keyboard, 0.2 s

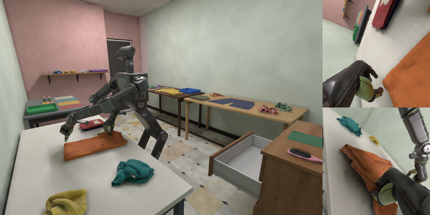R -444 564 1227, -6 97 -24, -18 -25 -95, 0, tips 15 38 123, 21 49 125, 3 45 124, -13 47 122, -28 49 110. L -727 531 1072, -35 90 -26, 55 -3 -84, 17, tips 15 -24 124, 15 -69 125, 7 -44 74, -10 -41 66, -22 -40 59. Base. Camera 1370, -1 27 96, 100 2 0

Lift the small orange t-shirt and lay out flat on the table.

L> a3 f17 w2 j1
